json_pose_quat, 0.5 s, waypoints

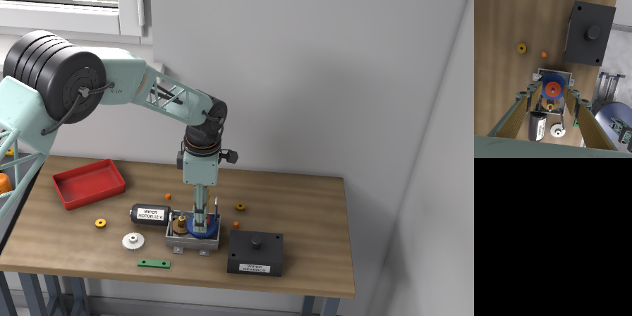R 811 -497 82, 0 0 -100, -100 0 0, 60. Camera -290 -601 1237, 76 1 -65, 6 -100 5
{"arm": {"position": [0.811, -0.497, 0.082], "rotation": [0.000, 0.709, -0.706, 0.000], "gripper": 0.060}}

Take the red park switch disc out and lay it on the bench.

{"arm": {"rotation": [0.002, 0.709, -0.705, 0.000], "gripper": 0.020}}
